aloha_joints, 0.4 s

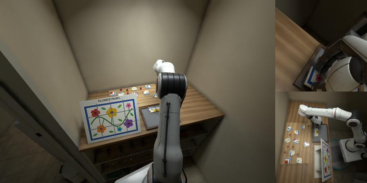R joints 29 35 75 -62 128 109, 484 -326 928, 1 -1 -100, -100 6 -1, 33, tips 20 37 177, 33 89 178, 9 94 178, -15 60 80, -31 59 72. Torso joints 438. Base. Camera 21 122 1517, 72 -30 -62, -39 -92 0
[0.509, 0.610, 1.312, -1.079, 2.242, 1.909, 0.24, 0.020, 0.037, 0.177, 0.033, 0.089, 0.178, 0.009, 0.094, 0.178, -0.015, 0.060, 0.080, -0.031, 0.059, 0.072, 0.438, 0.000, 0.000, 0.000]

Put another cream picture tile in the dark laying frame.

[0.529, 0.640, 1.302, -1.049, 2.268, 1.968, 0.13, 0.022, 0.048, 0.175, 0.033, 0.086, 0.177, 0.009, 0.088, 0.176, -0.015, 0.061, 0.079, -0.031, 0.059, 0.072, 0.438, 0.000, 0.000, 0.000]
